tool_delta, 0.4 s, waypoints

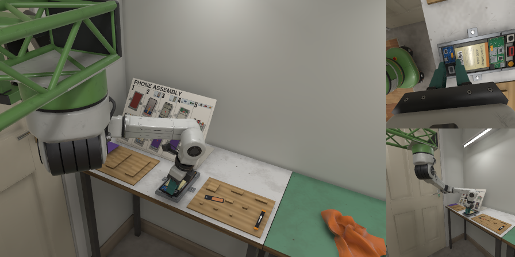R -28 758 881, -27 95 14, 46 0 89, 26. Base. Camera 1597, 3 50 87, 100 -6 0

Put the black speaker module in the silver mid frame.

R500500499499499500515 B500500500
